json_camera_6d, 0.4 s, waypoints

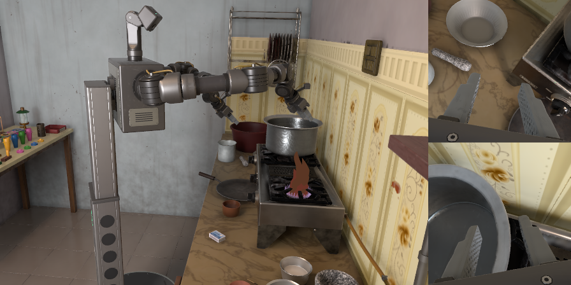R 438 -120 1702, 60 63 49, 42 28 -87, 46. L 113 -121 2027, 63 61 48, 39 28 -88, 46. Base. Camera 1611, 2 -95 -30
{"right": {"position": [0.438, -0.120, 1.702], "rotation": [0.680, -0.727, 0.091, 0.416, 0.280, -0.865], "gripper": 0.046}, "left": {"position": [0.113, -0.121, 2.027], "rotation": [0.673, -0.738, 0.059, 0.387, 0.283, -0.878], "gripper": 0.046}, "base": [0.000, 0.000, 0.000]}

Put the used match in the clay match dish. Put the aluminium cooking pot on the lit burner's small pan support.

{"right": {"position": [0.438, -0.120, 1.703], "rotation": [0.680, -0.727, 0.093, 0.416, 0.279, -0.865], "gripper": 0.046}, "left": {"position": [0.248, -0.188, 1.968], "rotation": [0.675, -0.734, 0.082, 0.410, 0.280, -0.868], "gripper": 0.046}, "base": [0.000, 0.000, 0.000]}
